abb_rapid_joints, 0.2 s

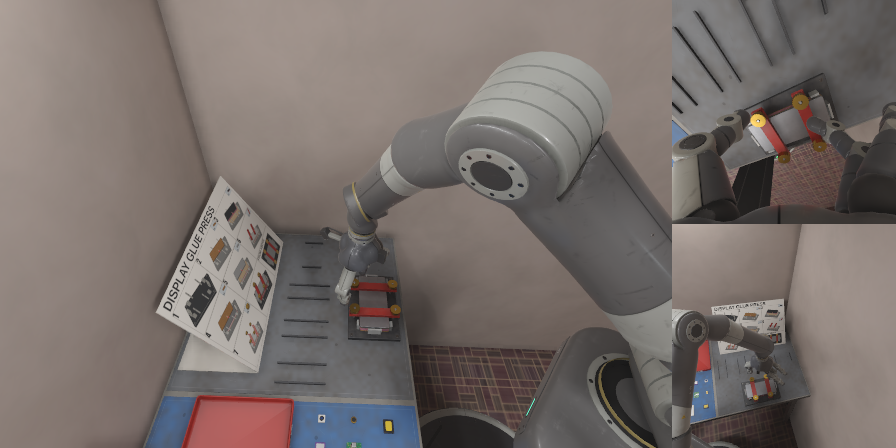R joints -28 46 -34 108 29 44 33, 580 5 103, 1 0 -100, 25 -97 0, 76, tips 0 -59 176, 30 124 157, 0 41 171, -30 124 157. Torso joints 842. Base. Camera 274 421 810, 49 -53 -70, -72 -70 3
MoveAbsJ [-27.7,46.0,-33.8,108.5,29.3,43.9,33.0], vmax, fine, tool0;
g_MoveTo 76.4;
Set_thumb [0.0,-58.9,175.9];
Set_index [30.3,124.2,157.1];
Set_middle [0.0,40.8,170.9];
Set_ring [-30.3,124.3,157.1];
Set_torso [842.5];
Set_base [0.0,0.0,0.0];

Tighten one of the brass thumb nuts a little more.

MoveAbsJ [-24.2,43.7,-28.6,109.4,24.3,41.2,13.2], vmax, fine, tool0;
g_MoveTo 58.2;
Set_thumb [0.0,-49.9,175.9];
Set_index [30.3,124.5,156.9];
Set_middle [0.0,29.8,159.9];
Set_ring [-30.3,124.6,156.9];
Set_torso [841.1];
Set_base [-0.1,0.0,0.0];
